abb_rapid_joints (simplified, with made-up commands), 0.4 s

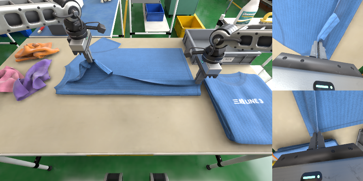R joints 93 47 -114 86 -86 69 -52, 489 -276 65, 0 0 -100, 100 0 0, 4. L joints 93 34 -102 74 -89 75 -50, 563 207 126, 11 0 -99, -99 0 -11, 4. Torso joints 419. Base. Head 0 53. Camera 114 0 484, 60 0 -80, 0 -100 0
T_ROB_R: MoveAbsJ [93.3,46.8,-114.1,86.4,-86.2,68.7,-51.5], v10, fine, tool0;
T_ROB_R: g_MoveTo 4.0;
T_ROB_L: MoveAbsJ [92.6,34.0,-102.3,74.0,-89.0,75.2,-50.0], v10, fine, tool0;
T_ROB_L: g_MoveTo 4.1;
Set_torso [419.5];
Set_base [0.0,0.0,0.0];
Set_head [0.0,52.8];

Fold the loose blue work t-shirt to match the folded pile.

T_ROB_R: MoveAbsJ [90.0,43.3,-113.7,79.9,-85.7,66.8,-54.3], v80, fine, tool0;
T_ROB_R: g_MoveTo 0.0;
T_ROB_L: MoveAbsJ [85.4,26.7,-102.4,58.8,-92.0,66.5,-56.3], v200, fine, tool0;
T_ROB_L: g_MoveTo 6.2;
Set_base [-0.2,0.0,0.0];
